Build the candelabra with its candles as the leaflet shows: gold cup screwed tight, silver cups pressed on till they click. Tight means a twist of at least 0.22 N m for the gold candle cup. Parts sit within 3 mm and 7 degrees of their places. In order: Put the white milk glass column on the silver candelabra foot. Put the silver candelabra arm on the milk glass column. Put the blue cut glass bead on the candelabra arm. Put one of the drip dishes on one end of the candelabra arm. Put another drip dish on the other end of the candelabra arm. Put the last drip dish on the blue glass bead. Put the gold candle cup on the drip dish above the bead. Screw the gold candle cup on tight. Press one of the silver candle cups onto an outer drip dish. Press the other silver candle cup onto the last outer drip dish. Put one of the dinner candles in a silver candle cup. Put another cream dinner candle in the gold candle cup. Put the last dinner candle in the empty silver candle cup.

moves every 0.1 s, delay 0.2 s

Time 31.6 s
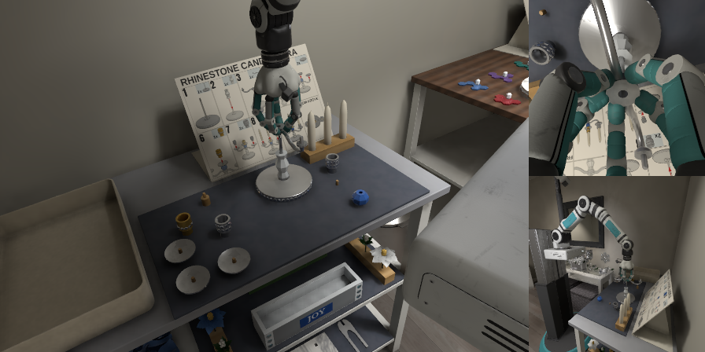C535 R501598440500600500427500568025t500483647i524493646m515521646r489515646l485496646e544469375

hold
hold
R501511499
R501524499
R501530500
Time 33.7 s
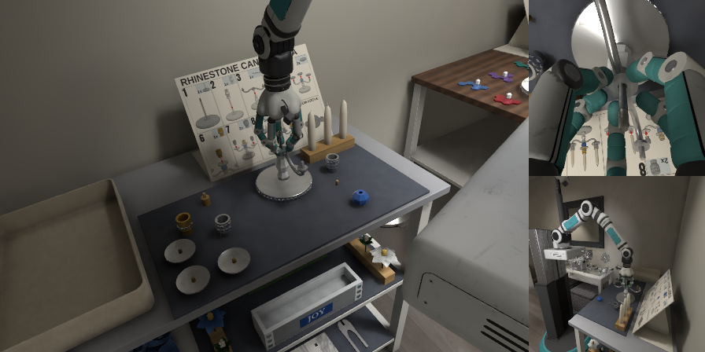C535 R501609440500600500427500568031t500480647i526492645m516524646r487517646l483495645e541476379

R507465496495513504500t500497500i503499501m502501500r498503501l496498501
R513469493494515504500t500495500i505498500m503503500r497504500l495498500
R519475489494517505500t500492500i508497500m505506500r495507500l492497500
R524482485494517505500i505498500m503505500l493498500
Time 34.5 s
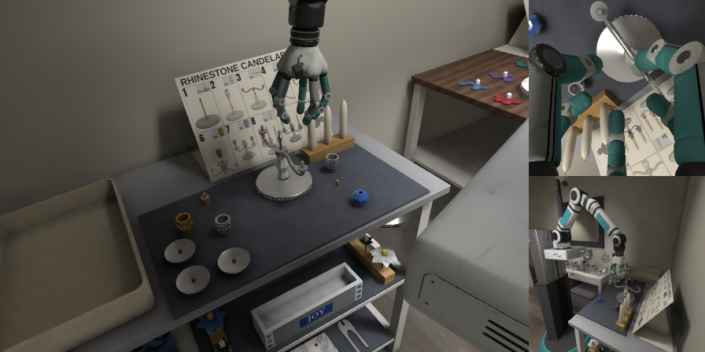C535 R513588432486598489459504591057t500465647i537488646m523532646r479528647l467489646e555459371

R528511482494517504500i497501500m498498500
R527513482494517505500m498498500
R526515483494516505500m499498500
R526517484494516504500
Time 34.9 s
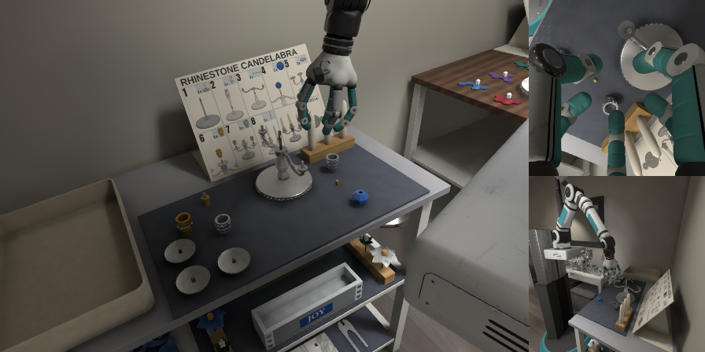C535 R525592425476596484482512598055t500465647i535489646m521530646r479528647l467489646e562456370

R524519485494516504500
R523521485494516505500
R522523486495516505500
R520525487495516504500
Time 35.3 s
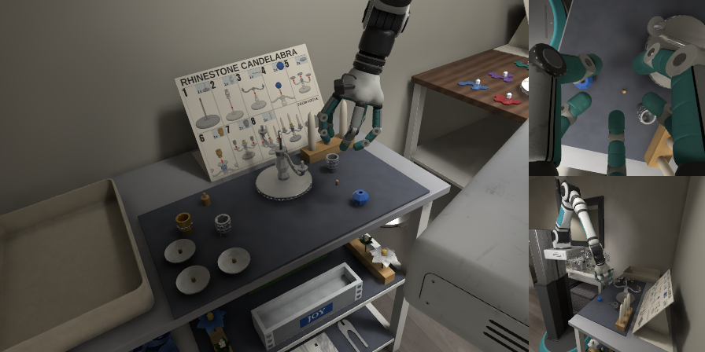C535 R535599418466592483505520598054t500465647i534489646m521528646r479528647l467489646e569457373

R516527489494516504500
R513528491494516505500
R509524494496513504500
R505517496497509502500
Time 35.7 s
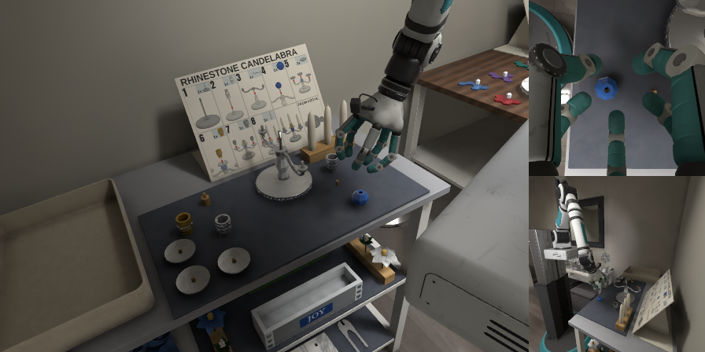C535 R542611414456588484527530592054t500465647i534489646m521528646r479528647l467489646e575462380

R502508498499505501500
hold
hold
hold
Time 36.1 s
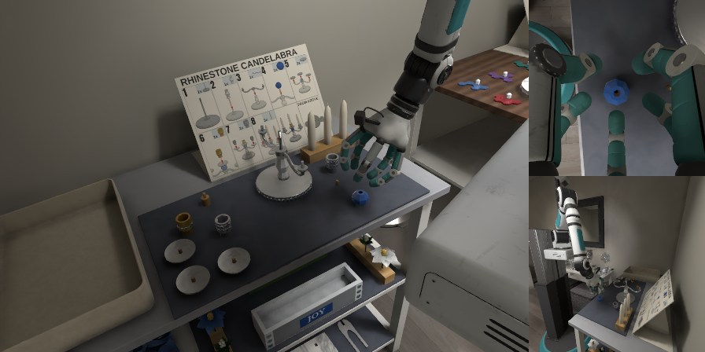C535 R544617413451586486536534587054t500465647i534489646m521528646r479528647l467489646e577468385

hold
hold
R500499499
R499499498
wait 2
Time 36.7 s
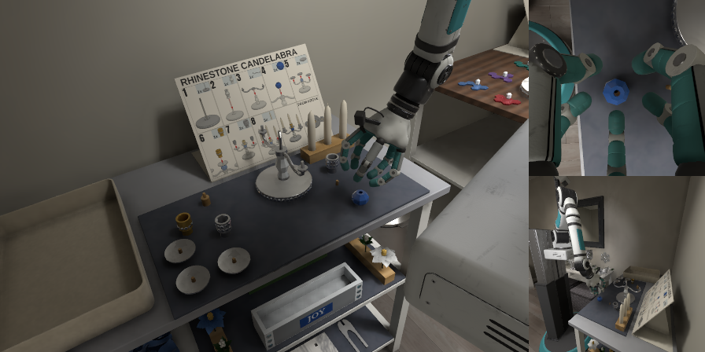C535 R544617413451586487536534587054t500465647i534489646m521528646r479528647l467489646e577468385

hold
R502508501503502498500
R504517503506505496500
R504524503508506495500
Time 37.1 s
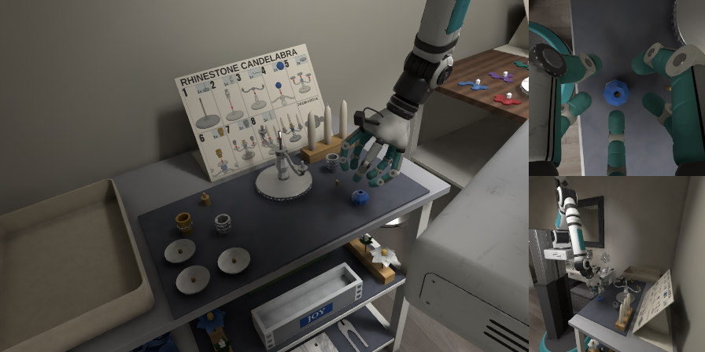C535 R544617413451587487537533587054t500465647i534489646m521528646r479528647l467489646e577468385

R504526503509507494500
R503524501509507494500
R502520500508506494500
R502515499
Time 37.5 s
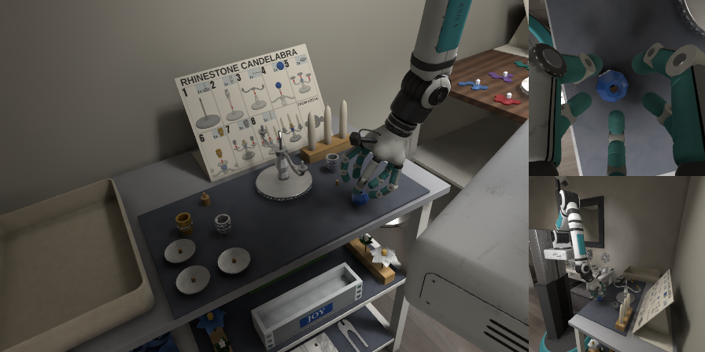C535 R545628415458591502547520586054t500465647i534489646m521528646r479528647l467489646e575472388

R501510499502502498500t500502500i499500500m499499500r502498500l501501500
R501508499t500505500i496501500m497496500r503496500l504502500
R500507499501500500500r503496500
Rt500505500i496502500m497496500r503496500l505501500
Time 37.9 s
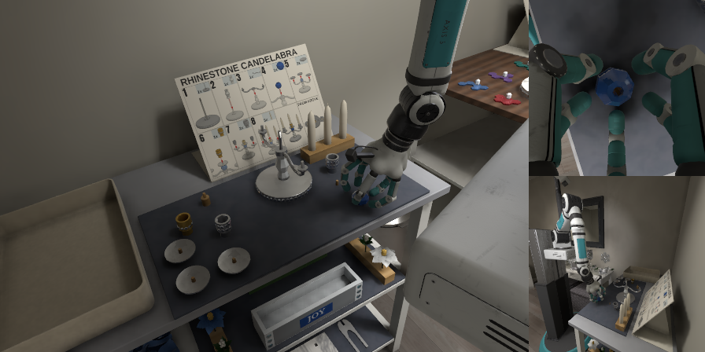C535 R546634415462592509551513585053t500466647i534489646m520528646r479528647l467489646e572476391

Rt500505500i496502500m497496500r503496500l505501500
R501499499t500505500i496502500m497496500r503496500l505501500
Rt500505500i496501500m497496500r503496500l505501500
Rt500501500i496501500m497496500r503495500l505502500
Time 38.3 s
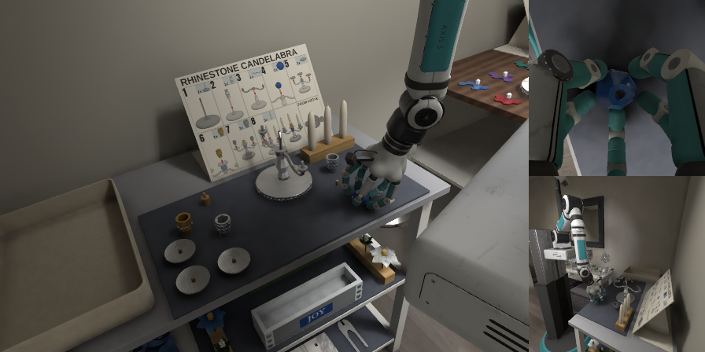C535 R546636415462592510551512585040t500473647i529491646m517523646r483523647l473491647e572478392

Rt500499500i496501500m497496500r501499500l505502500
Ri496501500m500500499l500500499
R500500499i496501500m500501499r500500499
Rt500504499i497501499m496496498r504495498l506502498
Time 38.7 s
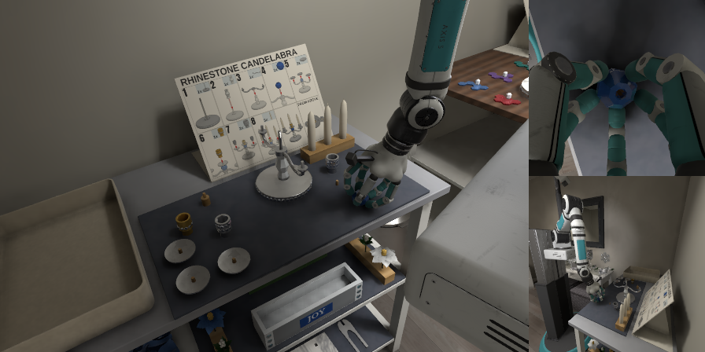C535 R546636415462592510551512585037t500473647i524492647m515521647r484521647l475492647e572478392

Rt500509496i491503495m492490495r508489494l513504495
R500498499t500512495i486505493m490486493r511485492l518506493
R500486500t500512494i484505492m489485491r511484491l518506491
R497473501500499500500t500509496i488504494m491489494r509488493l514505493
R488461506500497500500t500510496m491488494r509488493l515505493
R479456511500496500500t500509496m491489494l515504493
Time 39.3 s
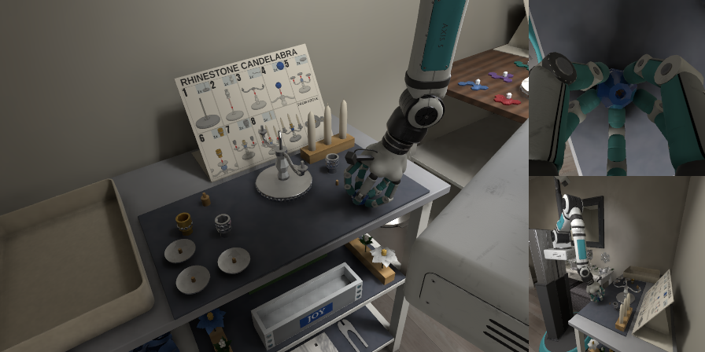C535 R546635415462592509551512585033t500475646i523493646m514519646r486520647l477493647e572476391

R472455515500495500500t500510496m490488493l516504492
R469457518500494500500t500511495i486505493m489487492r510486492l517505491
R467458519500494500500t500512494i485505492m488485491r511485491l519506490
R466460519500495500500t500513494i484505491m488485490r512484490l520506489
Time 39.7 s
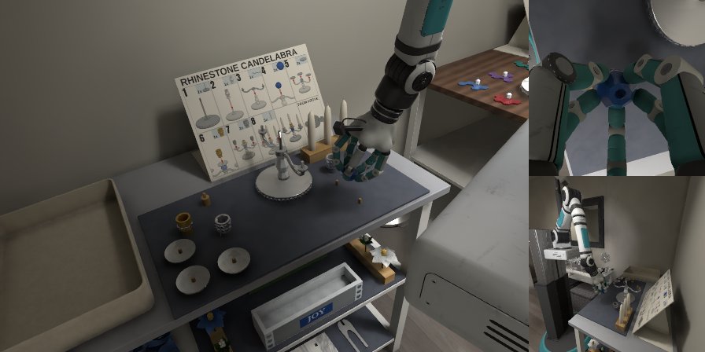C535 R538617419462592508547512588033t500475647i523492646m514519647r486520647l477492647e569463380

R465462519500495500500
R464463520500495500500
R462466522500495500500
R461471522500495500500
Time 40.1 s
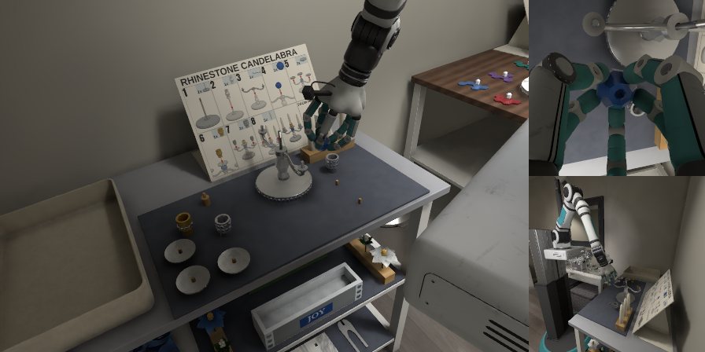C535 R522600428462592505539512591032t500475646i522492646m514519646r486519647l477493647e564457372

R464482521500495501500
R470494517500496501500
R482506510
R492510505500498500500
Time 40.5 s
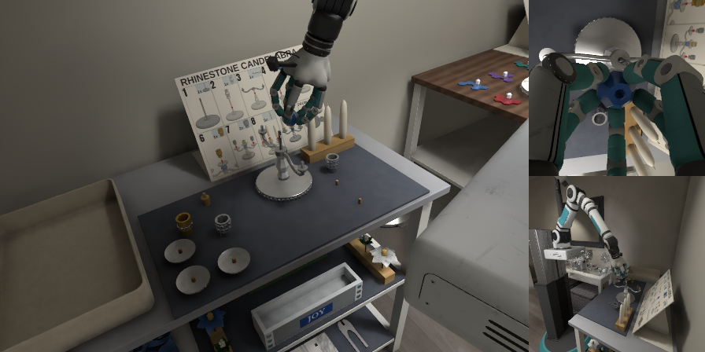C535 R506588437462593502532511594032t500475646i522492646m514519646r486519647l477493647e559457370

R499507501
R501502499501500501500i485505492m487485490r512485490l521505489
hold
hold
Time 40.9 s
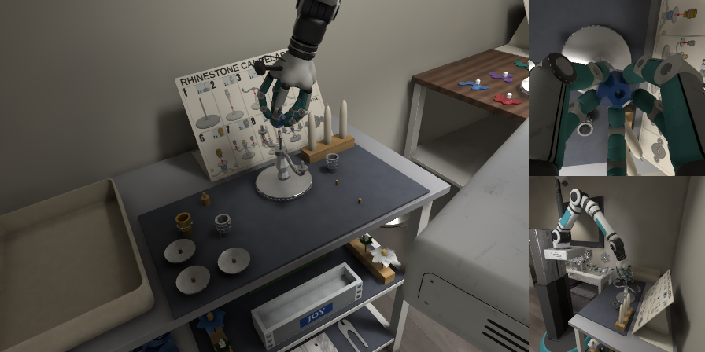C535 R500592440462593500529512595032t500475646i522492646m514519646r486519647l477493647e555462374

hold
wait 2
R502499500
hold
hold
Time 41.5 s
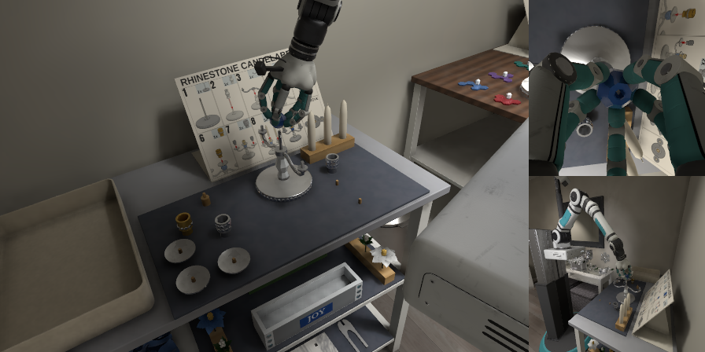C535 R500592440462592501530511595032t500475646i522492646m514519646r486519647l477492647e556461374

hold
R500504499499500499500
R500508499
R500509499499500499500
R501507499i486505493l521504488
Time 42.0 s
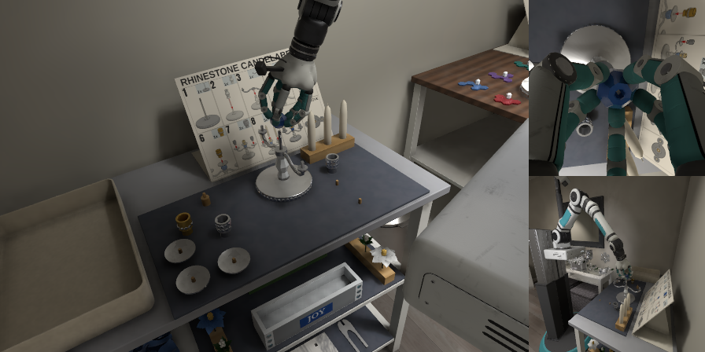C535 R501592440462592501530511595032t500475646i522492646m514519646r486519647l477492647e555462374

R501503499
R501500499
hold
hold
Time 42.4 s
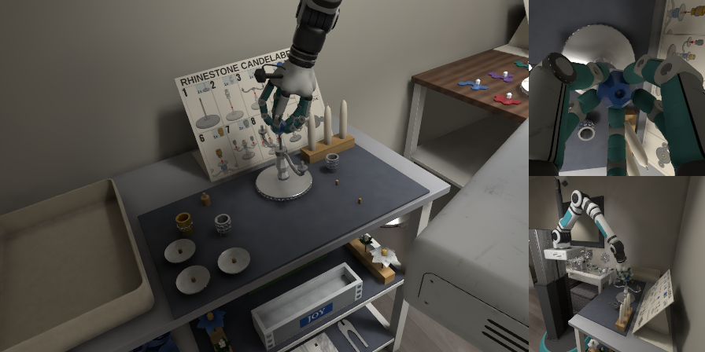C535 R500596439463593500530512595032t500475646i523493646m514519646r486519647l477492647e554464376

R501510499
R501520499
R501524500
R501521499
R501515499
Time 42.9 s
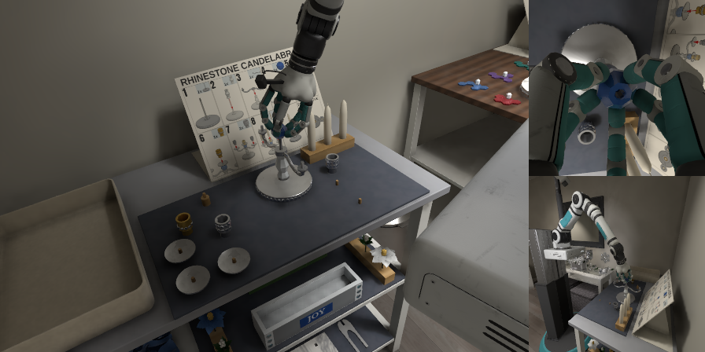C535 R500600439463593500530512595032t500475647i523493646m514519646r486519647l477492646e553466378

R501508499
R501503499
hold
hold
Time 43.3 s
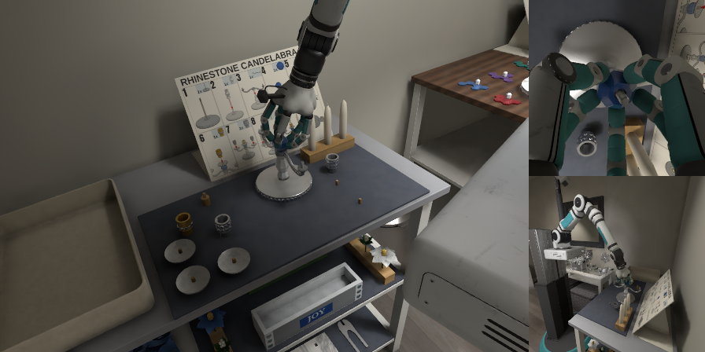C535 R500607439463593499530512595032t500475646i523493646m514519646r486519647l477492646e552471381

Rt500510496i489503495m490488492r510489494l516503492
R500498499t500503499i496501499m496496498r503496498l506501498
Rt500499500i501500500m500501500r500501500l499500500
hold
R501498499m501500499r500500499
R501496499t500499499i501500499m501500499r500500499l500499499
R501485499t500497499i503499499m502502499r499502499l498499499
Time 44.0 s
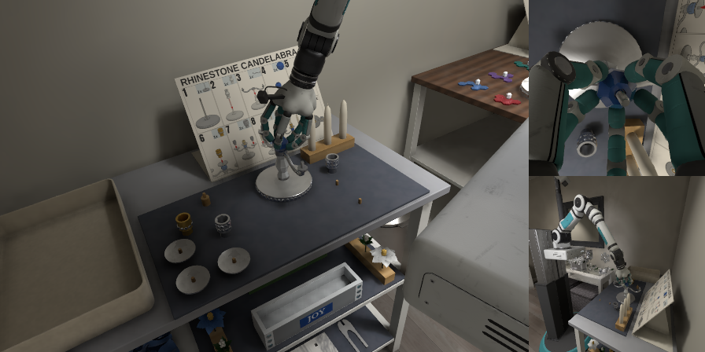C535 R500607439463593500530512595036t500473647i524492646m515521647r484521647l475492647e552471381

R500473498499500501500t500493500i507497500m504506500r496506500l493497500
R496463491497500501500t500495500i506498501r496506500
R492461481496501501500t500499500i503499501m501503500r498502500l497499500
R487468469495501501500t500498500i503499501m502503500r498503500l497499500
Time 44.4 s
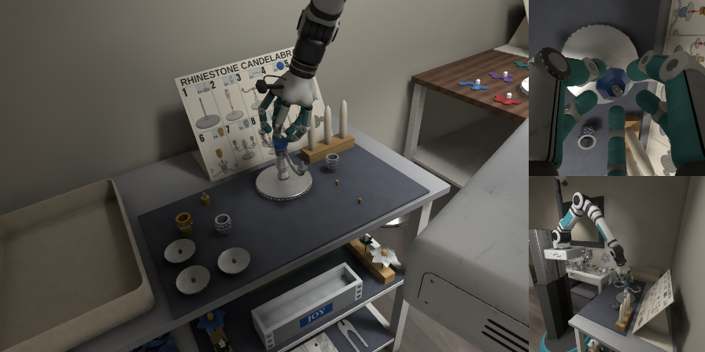C535 R500600439462593499530513594044t500469646i528491646m518523646r483524647l472490646e553467378

R483479461495500502500t500494500i506498500m503505500r497505500l495499500
R480490457495500502500t500490500i509497500m505508500r495507500l491498500
R479498455495500502500t500489500i511496500m507509500r493509500l489497500
R480504455495500502500t500489500i512496500m507510500r493509500l489496500
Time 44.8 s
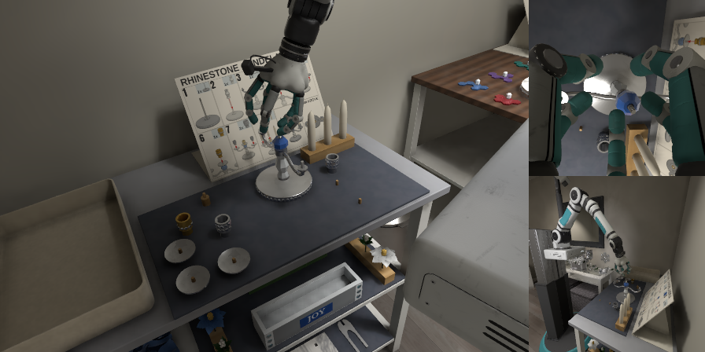C535 R494588425461592493530520593054t500464646i533489647m521528646r479529647l467489647e554458369

R480508456495501502500r495507500l492497500
R481512456495501501500
R481515457495500501500
R482518458495500502500
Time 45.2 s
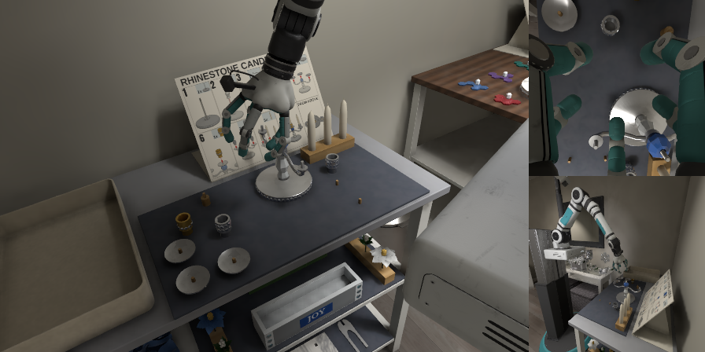C535 R485590405459590487531527591078t500452646i545485647m528538646r472538647l455485647e550455362

R482520459495500502500
R483523460495500502500
R484526463495500502500
R486530467495501502500
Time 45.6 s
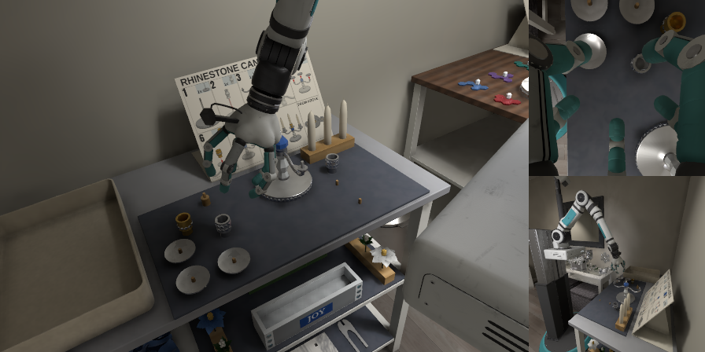C535 R477599387457588481531534589080t500452646i546485647m528539646r472539647l454485647e543457359

R489533472495501502500
R493530481496500502500
R497523491497500502500
R500511497
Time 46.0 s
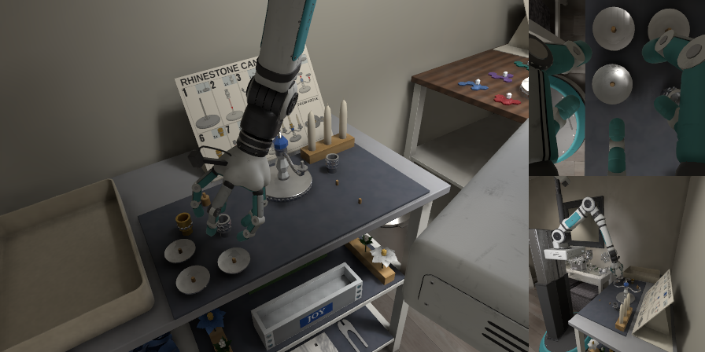C535 R471612373456586475531541586080t500452646i546485647m528539646r472539647l454485647e533465360

hold
hold
hold
hold
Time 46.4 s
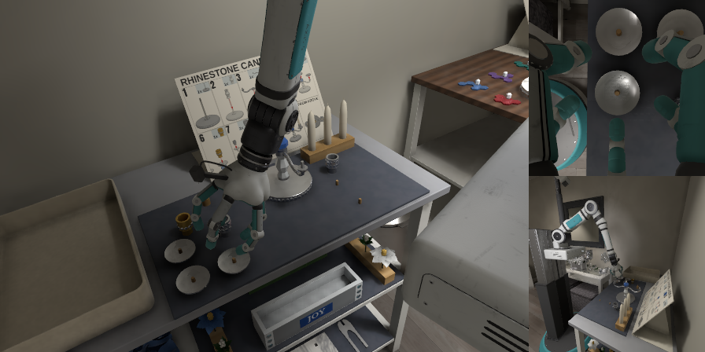C535 R470617372454585473530543585080t500452646i546485647m528539646r472539647l454485647e529470363

R501500500
R502502500501501498500
R502506500503501493500
R502511500505502489500
R502515500507503486500
